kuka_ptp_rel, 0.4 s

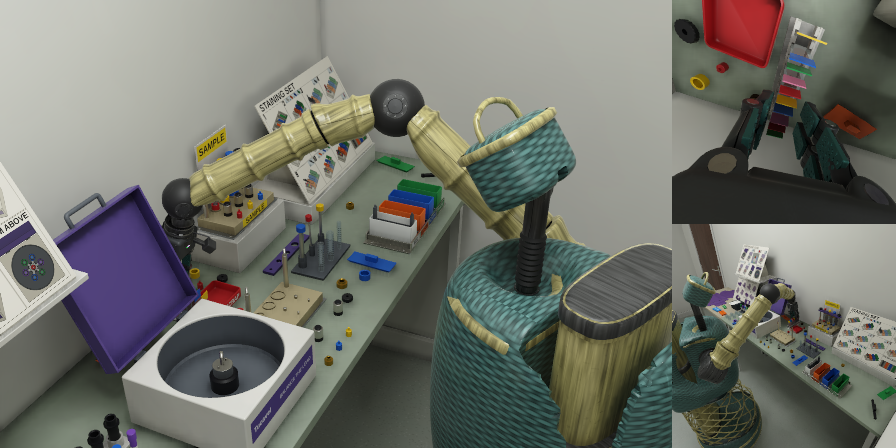R joints 132 -13 48 76 -38 -52 33, 771 315 895, 22 13 -97, -47 88 1, 39. Torso joints 432. Base. Camera -598 977 1922, 66 -55 -52, -65 -76 -2

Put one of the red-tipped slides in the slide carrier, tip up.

PTP_REL {A1 4.74, A2 1.27, A3 -1.20, A4 8.51, A5 -8.31, A6 12.44, A7 9.31}
GRIP(38.7)
